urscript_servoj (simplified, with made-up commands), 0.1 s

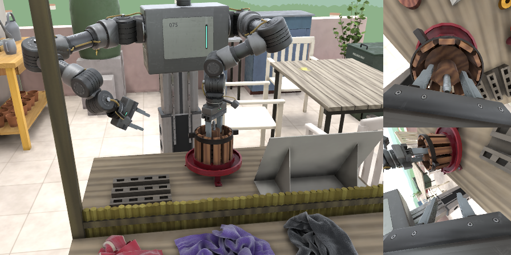R joints 82 62 -103 114 -50 38 -61, 353 -235 253, -39 71 -58, 28 -51 -81, 47. L joints 94 1 -117 119 -63 -9 65, 362 44 178, 0 -1 -100, 64 -77 1, 64. Torso joints 869. Base. Camera 1662 -349 802, -89 21 -41, 23 97 -2
right: servoj([1.4290, 1.0736, -1.8000, 1.9898, -0.8643, 0.6672, -1.0719])
right: rq_move(147)
left: servoj([1.6472, 0.0139, -2.0452, 2.0796, -1.1044, -0.1612, 1.1353])
left: rq_move(106)
set_torso([0.869])
set_base([0.000, 0.000, 0.0000])

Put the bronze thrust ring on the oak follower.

left: servoj([1.6468, 0.0139, -2.0455, 2.0806, -1.1045, -0.1615, 1.1361])
set_base([0.000, 0.000, 0.0003])
